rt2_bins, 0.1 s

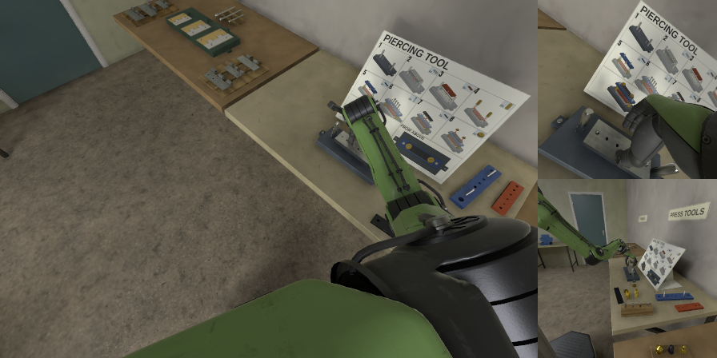R 512 -499 86, 1 1 -100, 35 -94 0, 40, tips 15 19 124, 23 74 125, 6 75 125, -10 40 66. Base. Camera 113 -26 732, 48 -19 -86, -37 -93 0

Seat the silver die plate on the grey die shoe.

0 132 130 131 130 127 128 197 128 130 128 128 125 128 128 125 128 128 128 128 128 128 128
